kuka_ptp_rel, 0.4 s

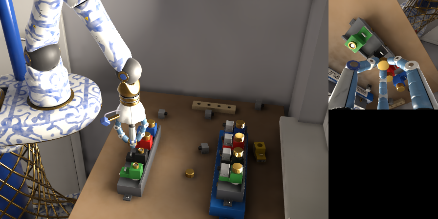R joints 57 21 19 129 -14 31 -117, 326 -220 937, 0 0 -100, -1 100 0, 23, tips 0 -19 146, 17 10 146, -18 10 146. Torso joints 586. Base. Camera 301 -1218 1758, 10 81 -58, 99 -13 0

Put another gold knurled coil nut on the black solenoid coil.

PTP_REL {A1 7.18, A2 3.92, A3 9.05, A4 -5.06, A5 -7.35, A6 3.84, A7 -32.57}
GRIP(8.4)
SET_index({index_x 1.0, index_y -1.1, index_z -1.0})
